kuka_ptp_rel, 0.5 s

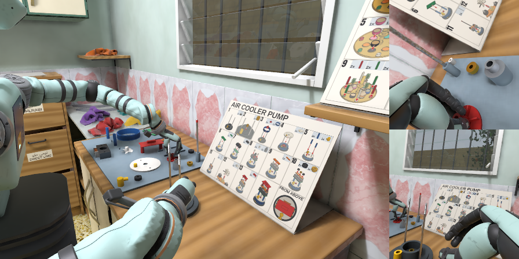R joints -19 64 26 117 141 -54 -3, 380 -344 163, 13 74 -66, 90 19 39, 12, tips 13 27 104, 18 52 106, 4 52 105. L joints 78 51 -80 93 67 -60 69, 584 126 35, 2 5 -100, -94 34 0, 7, tips 13 -27 104, 18 -44 105, 3 -49 106. Torso joints 247. Base. Camera 203 -765 464, 45 83 -32, 88 -48 -1

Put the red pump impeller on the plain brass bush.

R: PTP_REL {A1 0.12, A2 -0.22, A3 -0.40, A4 -0.21, A5 -0.11, A6 -0.06, A7 -0.25}
R: GRIP(11.9)
L: PTP_REL {A1 1.80, A2 0.32, A3 -0.71, A4 0.84, A5 1.53, A6 -0.81, A7 0.83}
L: GRIP(0.0)
L: SET_thumb({thumb_x 0.1, thumb_y -2.5, thumb_z -1.0})
L: SET_index({index_x 0.8, index_y 1.4, index_z -1.2})
L: SET_middle({middle_x -0.2, middle_y 1.4, middle_z -0.9})
SET_torso({t1 2.0})
